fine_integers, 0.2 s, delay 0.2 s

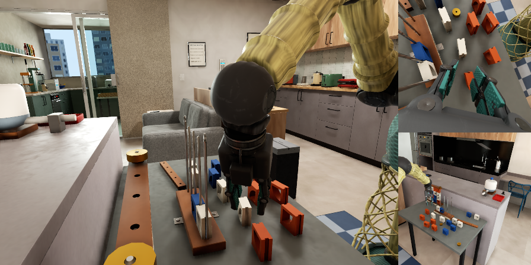R 843 -171 116, -34 -24 -91, -55 84 -1, 38. Base. Camera 1145 106 350, -55 -80 -24, -82 57 -3
84271,-17083,11567,7727,-26136,1885,3784,0,0,0

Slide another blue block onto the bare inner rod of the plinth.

76098,-22097,10767,-235,-29051,16,3785,-12,0,-1
